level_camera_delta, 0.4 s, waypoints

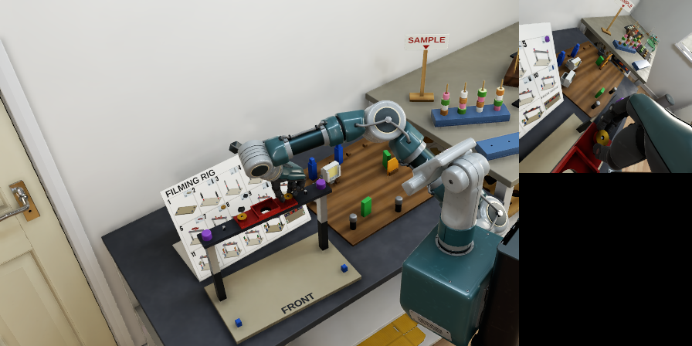R -36 1032 1140, -1 100 0, 74 1 67, 20, tips 15 28 125, 24 63 125, 7 65 126, -10 42 59, -22 40 53. Base. Camera 2085, -7 64 77, 99 11 0

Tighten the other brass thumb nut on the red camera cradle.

R499483500500501500512t499492500i500509500m500507500r500500502l501500501
